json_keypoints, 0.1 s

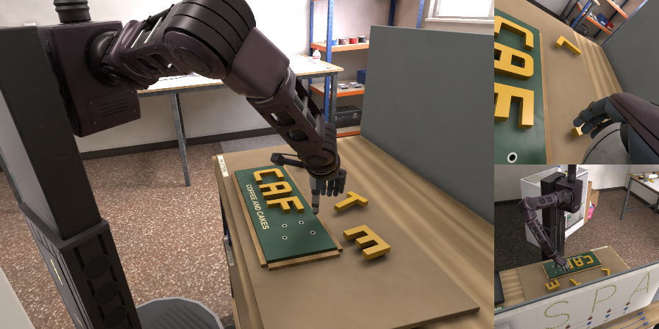R 266 -480 944, -1 0 -100, 97 24 -1, 64, tips 13 1 105, 18 78 105, 3 78 105, -11 78 102, -23 76 91. Base. Camera -273 -765 1341, 66 61 -45, 65 -75 -7
{"arm": {"points": [266.9, -480.4, 1063.8, 225.4, -490.2, 944.1, 306.9, -470.2, 943.6], "thumb": [12.9, 1.2, 104.5], "index": [17.6, 77.6, 105.4], "middle": [3.4, 77.9, 105.3], "ring": [-10.7, 78.4, 102.5], "little": [-22.8, 76.1, 91.2]}, "base": [0.0, 0.0, 0.000]}

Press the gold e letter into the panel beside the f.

{"arm": {"points": [267.0, -525.2, 1064.3, 224.5, -521.9, 944.5, 308.2, -527.4, 944.1], "thumb": [12.8, 1.3, 104.5], "index": [17.8, 77.3, 105.9], "middle": [3.8, 77.7, 105.9], "ring": [-10.6, 78.3, 102.5], "little": [-22.9, 79.6, 89.8]}}
